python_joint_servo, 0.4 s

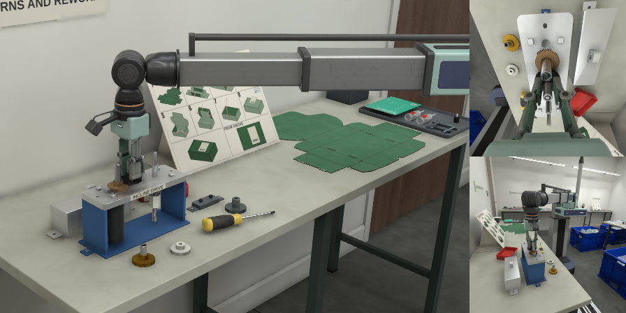R joints 42 88 237 237 0 -89 137, 738 -630 941, 0 0 -100, 0 -100 0, 19. Torso joints 704. Camera 1678 520 1581, -69 -62 -38, -68 73 5
arm.servo_j([0.741, 1.543, 0.237, 0.237, 0.000, -1.546, 2.399])
arm.gripper.move(0.019)
torso.move(0.704)

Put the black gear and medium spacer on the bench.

arm.servo_j([0.741, 1.593, 0.237, 0.237, 0.000, -1.596, 2.399])
arm.gripper.move(0.016)
